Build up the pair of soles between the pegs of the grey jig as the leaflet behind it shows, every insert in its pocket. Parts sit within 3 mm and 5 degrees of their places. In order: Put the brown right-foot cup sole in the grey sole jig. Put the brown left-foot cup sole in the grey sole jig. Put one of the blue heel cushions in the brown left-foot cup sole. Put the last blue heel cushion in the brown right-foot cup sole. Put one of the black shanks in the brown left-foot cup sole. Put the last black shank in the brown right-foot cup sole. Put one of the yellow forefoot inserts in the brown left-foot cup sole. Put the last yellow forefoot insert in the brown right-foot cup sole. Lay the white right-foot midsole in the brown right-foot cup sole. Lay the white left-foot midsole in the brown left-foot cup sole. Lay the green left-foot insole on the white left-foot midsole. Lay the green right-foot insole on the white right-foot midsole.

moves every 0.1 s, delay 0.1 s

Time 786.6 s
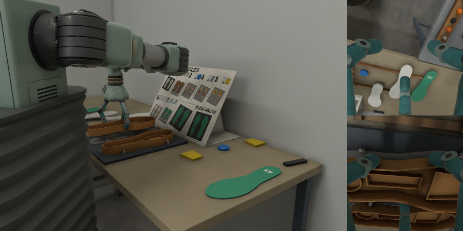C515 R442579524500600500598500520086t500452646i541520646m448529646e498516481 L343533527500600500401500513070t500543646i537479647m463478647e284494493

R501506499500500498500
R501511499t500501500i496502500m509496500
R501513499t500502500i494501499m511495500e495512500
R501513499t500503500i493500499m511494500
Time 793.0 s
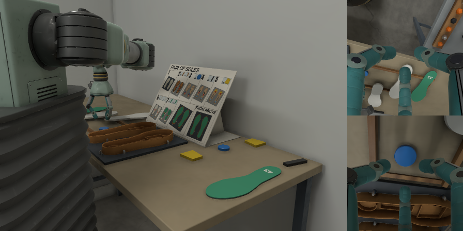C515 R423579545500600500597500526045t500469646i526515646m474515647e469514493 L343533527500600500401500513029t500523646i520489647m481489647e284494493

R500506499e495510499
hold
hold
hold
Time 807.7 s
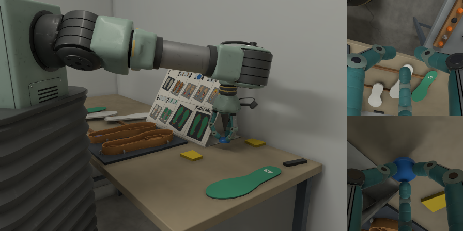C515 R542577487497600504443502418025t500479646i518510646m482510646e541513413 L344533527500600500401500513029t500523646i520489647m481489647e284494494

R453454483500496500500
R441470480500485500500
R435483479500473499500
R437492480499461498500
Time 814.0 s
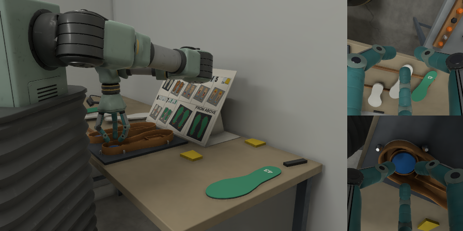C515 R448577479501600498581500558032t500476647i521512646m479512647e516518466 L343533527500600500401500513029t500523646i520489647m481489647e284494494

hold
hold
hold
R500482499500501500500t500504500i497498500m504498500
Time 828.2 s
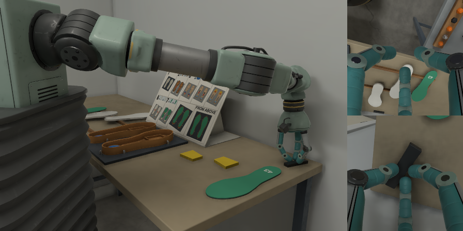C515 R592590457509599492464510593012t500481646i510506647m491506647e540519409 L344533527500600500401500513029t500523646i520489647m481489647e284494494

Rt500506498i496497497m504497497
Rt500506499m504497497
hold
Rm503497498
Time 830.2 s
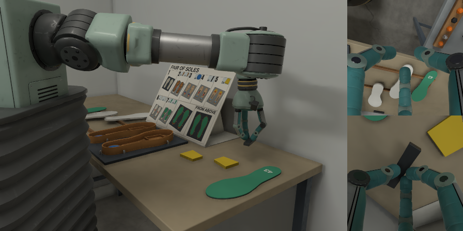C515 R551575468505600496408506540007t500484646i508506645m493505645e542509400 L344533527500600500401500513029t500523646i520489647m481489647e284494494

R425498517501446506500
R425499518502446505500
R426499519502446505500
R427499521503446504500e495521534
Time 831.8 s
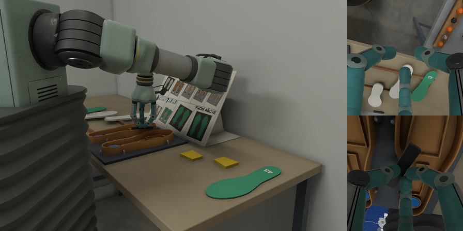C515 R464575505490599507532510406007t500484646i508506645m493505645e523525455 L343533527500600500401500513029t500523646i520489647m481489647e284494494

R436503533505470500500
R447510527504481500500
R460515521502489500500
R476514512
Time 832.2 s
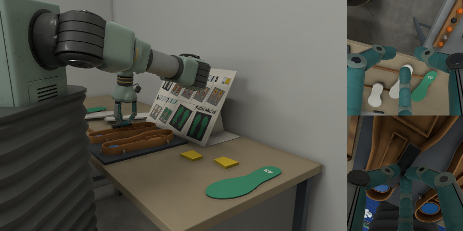C515 R446578514488599508556514418007t500484646i508506645m493505645e510526469 L343533527500600500401500513029t500523646i520489647m481489647e284494494

R488509505501498500500
R496503501
R500500499
hold
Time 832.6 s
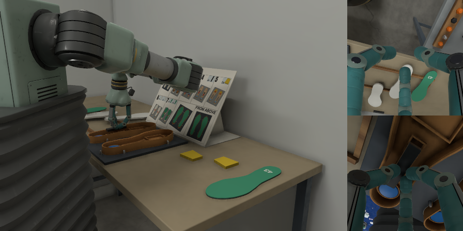C515 R443580516488599509557514419007t500484646i508506645m493505645e508528470 L343533527500600500401500513029t500523646i520489647m481489647e284494494

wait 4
R502498499
hold
hold
R501499499
hold
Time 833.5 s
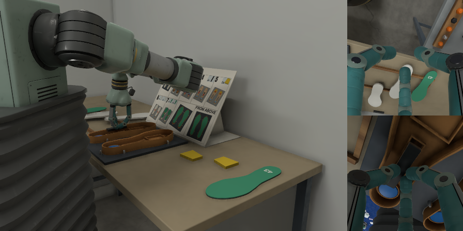C515 R443580516488599509557514419007t500484646i508506645m493505645e508528470 L343533527500600500401500513029t500523646i520489647m481489647e284494494

hold
R500504499499500500500
R500507499498501500500
R500508498
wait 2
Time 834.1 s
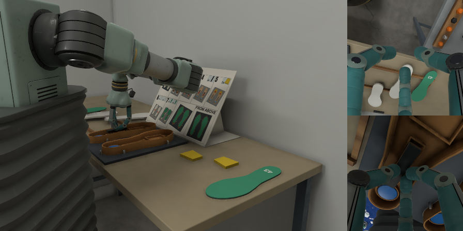C515 R443582516488599507557513419007t500484646i508506645m493505645e507529470 L343533527500600500401500513029t500523646i520489647m481489647e284494494

hold
hold
R501497499500500499500
R501497500
R501498500
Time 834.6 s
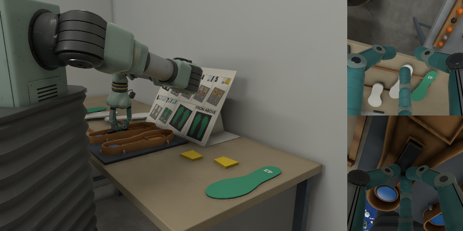C515 R444582516489599507557512419007t500484646i508506645m493505645e507529470 L343533527500600500401500513029t500523646i520489647m481489647e284494494

R501502499
R501506499
R500509498
R500507499
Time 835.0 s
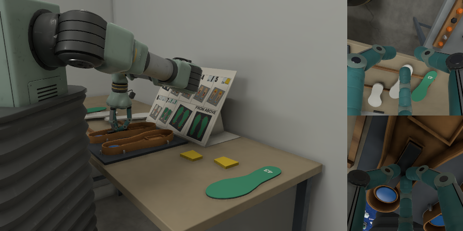C515 R444584516489599507557512418007t500484646i508506645m493505645e507529470 L343533527500600500401500513029t500523646i520489647m481489647e284494494

hold
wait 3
R501498498
R501497498
hold
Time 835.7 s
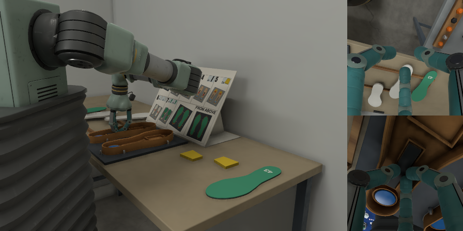C515 R444585516489599507557512419007t500484646i508506645m493506645e507530470 L343533527500600500401500513029t500523646i520489647m481489647e284494494

R501498498
R501500498
R500501498
R500501499
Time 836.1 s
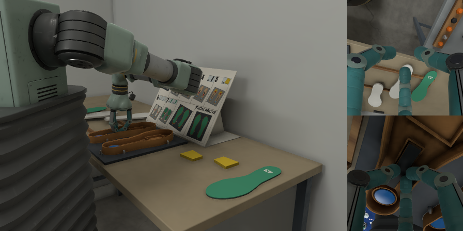C515 R444585516489599507557512419007t500484646i508506645m493506645e507530470 L343533527500600500401500513029t500523646i520489647m481489647e284494494

hold
hold
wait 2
Rt500503499i501499500m499499499
Rt500499500i505502501m494502501
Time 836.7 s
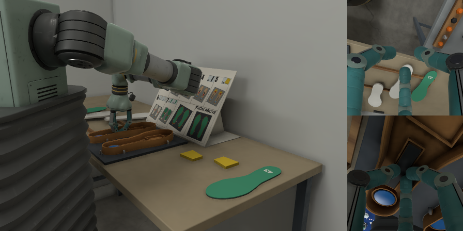C515 R444585516489599507557512419007t500484646i508506645m493506645e507530470 L343533527500600500401500513029t500523646i520489647m481489647e284494494

Rt500498500i508504501m491504501
Rt500497501i508504502m491504502
Rt500498500i508504502
R501499498t500499500i507503502m496502501
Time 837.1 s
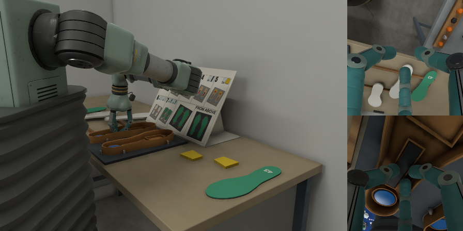C515 R444585516489599507557512419018t500482647i513508645m486508646e507530470 L343533527500600500401500513029t500523646i520489647m481489647e284494494

R502496498m497502501
R502491498i506503502
R504478497e502491502
R504468497i499500500m499502500
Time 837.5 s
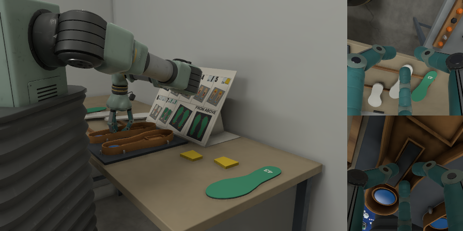C515 R444583515489599507557512418025t500481646i520511647m483510647e507529470 L343533527500600500401500513029t500523646i520489647m481489647e284494494

R504470497i497499499m500501500
Rm501500500
Rm501499500
hold
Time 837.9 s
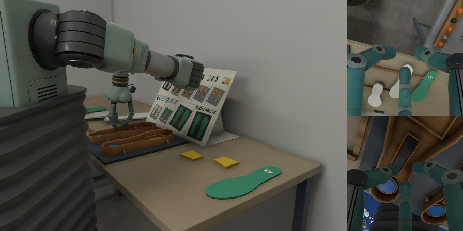C515 R445576515489599507557512419023t500481647i517510647m483510647e509525471 L343533527500600500401500513029t500523646i520489647m481489647e284494494

hold
hold
R501484491498500497500t500491500i507504500m493504500 Lt500495500i495502500m504503500
R502471484496500494500t500483500i514508500m486508500
R503459477495500491500 Lt500495500i495503500m505503500
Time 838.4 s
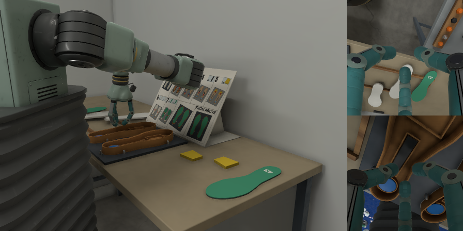C515 R445575514490599506557511418030t500476647i520512646m480511647e509523471 L343533527500600500401500513025t500520647i518489647m482490647e284494494

R503459475494500490500m491505500 Lt500495500i495503500m505503500
R502469481 Lt500495500i495503500m505503500
Lt500495500i495503500m505503500
R501492495498500498500 Lt500495500i496503500m504502500
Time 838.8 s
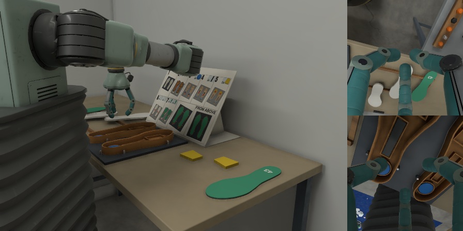C515 R446563508499600501557501418055t500464647i531518647m469518647e508513474 L343533527500600500401500513012t500514647i512493647m488493647e284494494

R501497498 Lt500497499i495503498m505503498
Lt500491495i487508492m513507492
Lt500499500i499500500m501500500
hold
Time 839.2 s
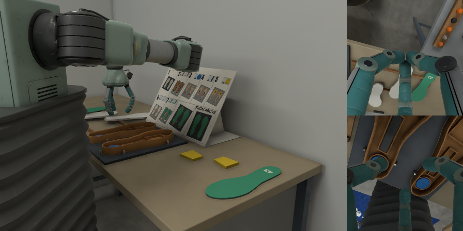C515 R446562507500600499557499418056t500464647i531518647m469518647e508512475 L343533527500600500401500513000t500509645i507497645m494497645e284494494

Lm498498502 B500501496
B500503490
Li501500500 B500506482
B501509474
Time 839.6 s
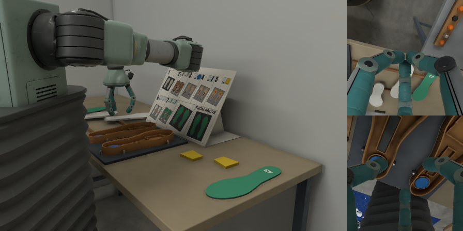C515 R448562506500600499555499417056t500464647i531518647m469518647e508512472 L345533528500600500401500515003t500510646i508495647m492495647e285494497

B501512466
B501514459
B501516452
B502518445
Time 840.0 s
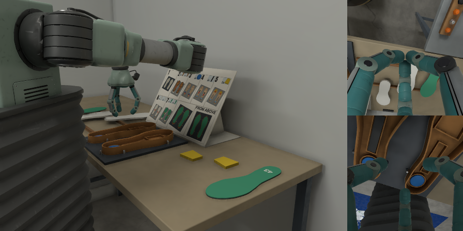C515 R453562501500600499546499411056t500464647i531518647m469518647e510512461 L354533535500600500403500526004t500510646i509495647m492495647e291494510

B502520439
B502521433
B502523428
B503525423
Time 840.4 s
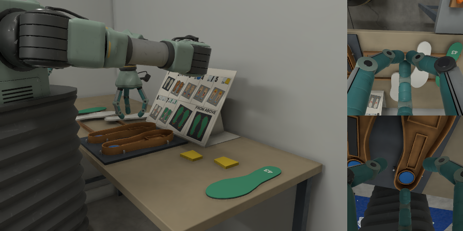C515 R462562492500600499529499404056t500464647i531518647m469518647e510512442 L371533543500600500410500543004t500510646i509495647m492495647e304494530

B503527419
B503527416
B503528414
B504529411
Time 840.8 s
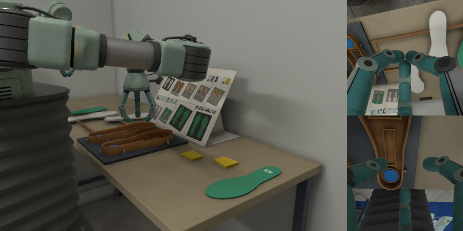C515 R470562478500600499506499400056t500464647i531518647m469518647e505512418 L393533549500600500422500563004t500510646i509495647m492495647e325494551

B504530410
B504530409
B504529410
B504529410
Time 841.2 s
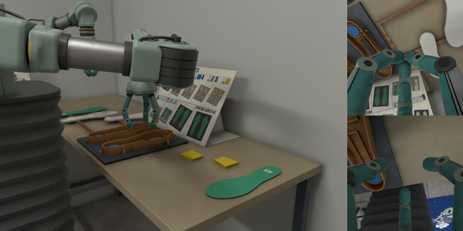C515 R475562461500600499480499402056t500464647i531518647m469518647e494512394 L418533549500600500441500581004t500510646i509495647m492495647e353494569

B503528412
B503528414
B503527417
B503526420
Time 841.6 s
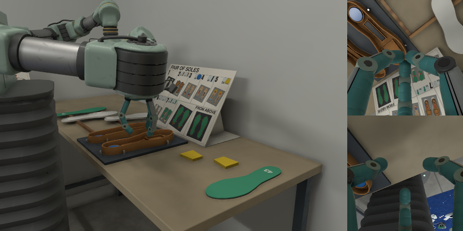C515 R475562442500600500455499411056t500464647i531518647m469518647e478512375 L444533542500600500465500594004t500510646i509495647m492495647e384494578

B503525425
B502523430
B502521435
B502519440
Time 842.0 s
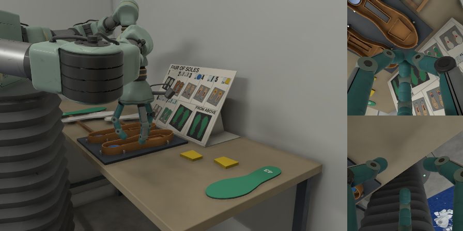C515 R473562431500600500440499420056t500464647i531518647m469518647e461512362 L460533534500600500481500598004t500510646i509495647m492495647e410494580

B502518447
B501515454
B501513461
B501510468
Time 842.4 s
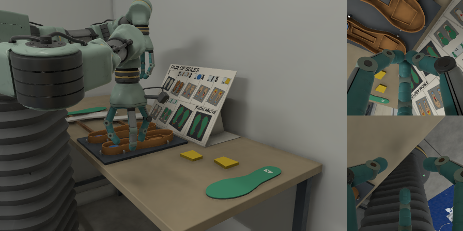C515 R469562422500600500430499429056t500464647i531518647m469518647e449512355 L470533526500600500495500600004t500510646i509495647m492495647e427494578

B500508476
B500505484
hold
hold
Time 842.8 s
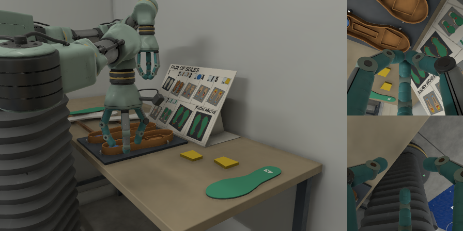C515 R468562419500600500426499433056t500464647i531518647m469518647e444512353 L474533523500600500500500600004t500510646i509495647m492495647e434494577

hold
hold
hold
L491504514
L482510529501500499500
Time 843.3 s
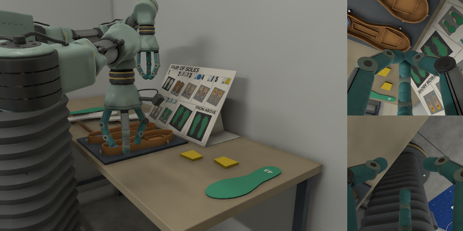C515 R468562419499600500426499433056t500464647i531518647m469518647e444512353 L474533523500600500500500600004t500510646i509495647m492495647e433494578

L473516546501499498500
L467520556502499497500
L464522561503499496500
L463523563504499495500
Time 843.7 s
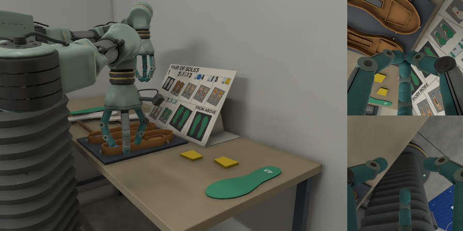C515 R468562419500600500426499433056t500464647i531518647m469518647e444512353 L467538537503600501499499600004t500510646i509495647m492495647e417497589

L462523563504498494500
L463523562505498494500
L464522563505498494500
L468523564505498494500
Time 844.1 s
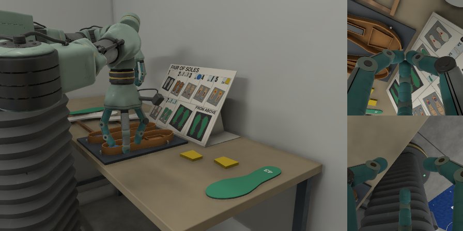C515 R468562419500600500426499433056t500464647i531518647m469518647e444512353 L456546557509599505497495600004t500510646i509495647m492495647e394499598

L477524566504498494500
L487526568504498494500
L502526568504498494500
L515525566505498493500
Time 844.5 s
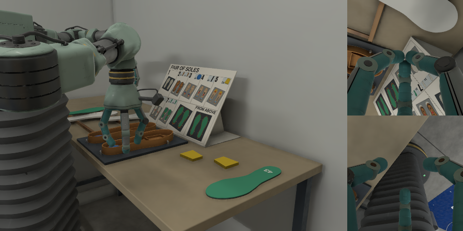C515 R468562419500600500426499433056t500464647i531518647m469518647e444512353 L450554578515598509495491599004t500510646i509495647m492495647e375498600

L528524563505498493500
L536524560505498493500
L541523558505498493500
L543523557505498493500
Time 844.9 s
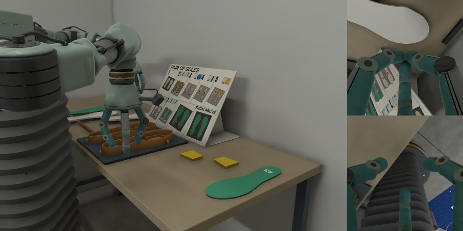C515 R468562419500600500426499433056t500464647i531518647m469518647e444512353 L458562597521597514492488599004t500510646i509495647m492495647e377499600

L544523556505498493500
L544523555505498494500
L544525553504499494500
L542527550503499495500
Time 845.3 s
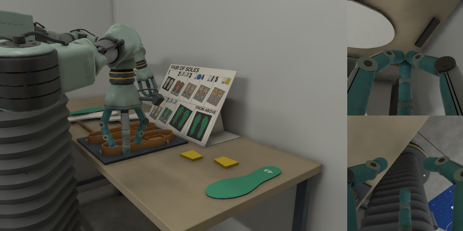C515 R468562419500600500426499433056t500464647i531518647m469518647e444512353 L474571618527594519489484598004t500510646i509495647m492495647e388502599

L536529541e547515488
L528529530
L518520517
hold
